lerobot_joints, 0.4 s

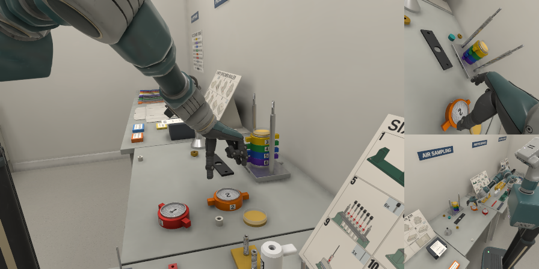R joints 56 86 -97 120 17 -42 69, 411 -356 87, 1 -16 -99, 100 4 1, 96, tips 15 -10 124, 24 103 125, 6 104 126, -10 40 66, -22 39 59. Torso joints 749. Base. Camera -11 -833 388, 56 77 -31, 80 -60 -5
{"j1.pos": 56.1, "j2.pos": 85.8, "j3.pos": -96.8, "j4.pos": 120.3, "j5.pos": 17.0, "j6.pos": -42.2, "j7.pos": 68.8, "grip.pos": 100, "thumb_x.pos": 15.4, "thumb_y.pos": -9.7, "thumb_z.pos": 123.6, "index_x.pos": 24.1, "index_y.pos": 103.4, "index_z.pos": 124.9, "middle_x.pos": 5.9, "middle_y.pos": 104.1, "middle_z.pos": 125.5, "ring_x.pos": -9.9, "ring_y.pos": 40.2, "ring_z.pos": 66.1, "little_x.pos": -21.7, "little_y.pos": 38.8, "little_z.pos": 59.4, "t1.pos": 749.1, "forward.pos": 0.0, "left.pos": 0.0, "turn_left.pos": 0.0}

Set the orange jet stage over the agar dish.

{"j1.pos": 52.7, "j2.pos": 88.8, "j3.pos": -99.0, "j4.pos": 116.2, "j5.pos": 10.3, "j6.pos": -30.6, "j7.pos": 67.0, "grip.pos": 100, "thumb_x.pos": 15.4, "thumb_y.pos": -9.8, "thumb_z.pos": 123.5, "index_x.pos": 24.0, "index_y.pos": 103.6, "index_z.pos": 124.8, "middle_x.pos": 5.9, "middle_y.pos": 104.3, "middle_z.pos": 125.5, "ring_x.pos": -10.0, "ring_y.pos": 40.9, "ring_z.pos": 65.4, "little_x.pos": -21.4, "little_y.pos": 38.8, "little_z.pos": 59.5, "t1.pos": 749.1, "forward.pos": 0.0, "left.pos": 0.0, "turn_left.pos": 0.0}
